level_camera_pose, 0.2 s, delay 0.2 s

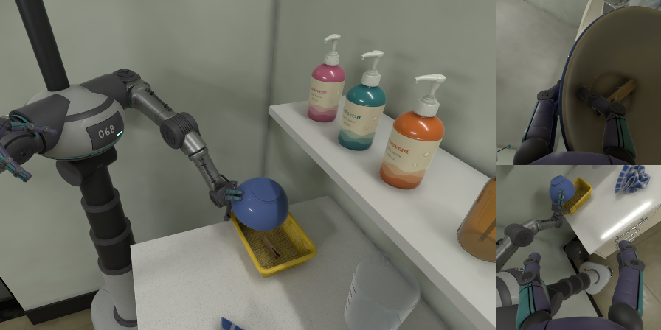R -366 309 462, 71 68 18, -12 37 -92, 83, tips 0 -50 96, 8 49 97, -8 49 97. L -1 494 569, 34 -60 -72, 94 29 20, 0, tips 0 5 92, 8 -5 97, -8 -1 96. Camera 658, 2 58 82, 100 -3 0
R408577366571568518488537408083t500500500i500500500m500500500 L500624392534440428594529520000t500500500i500500500m500500500

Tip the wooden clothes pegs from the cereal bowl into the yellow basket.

L500598390518422441598510517000t500481487i500522485m500519486
